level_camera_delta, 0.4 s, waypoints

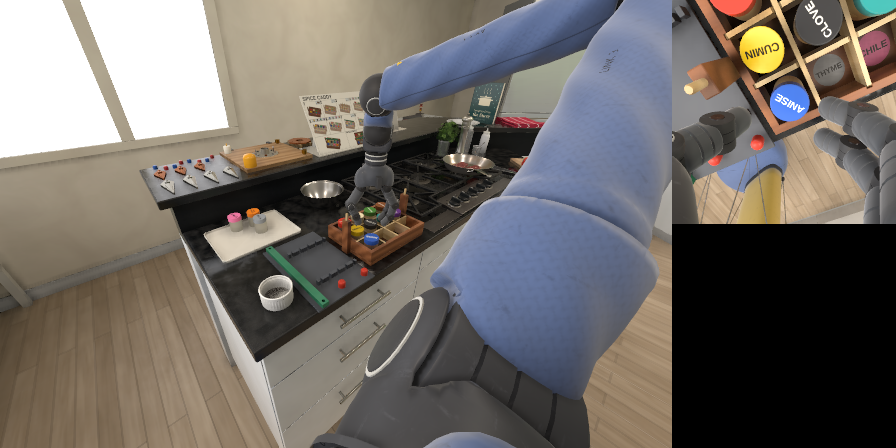R 107 408 699, -1 100 0, 99 1 17, 57, tips 0 -40 176, 15 39 178, -15 39 178. Base. Head -59 31. Camera 543, 0 52 85, 100 0 0

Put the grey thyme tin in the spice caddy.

R431439525499502500501t500500500i500500500m500500500 B500500500
